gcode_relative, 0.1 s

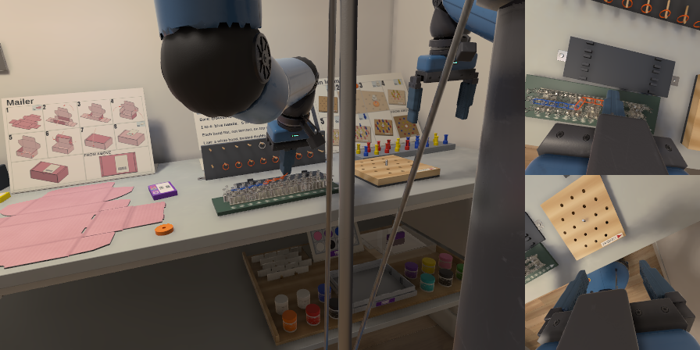R 435 -187 163, 14 0 -99, 0 -100 0, 94. L 460 147 62, 41 14 -90, 32 -95 0, 0. Base. Camera -223 172 250, 96 4 -28, 2 -100 -8

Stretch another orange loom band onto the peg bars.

T2 G91 G1 X0.7 Y-0.4 Z-0.2 A-0.4 B1.7 C-0.1 S0.0
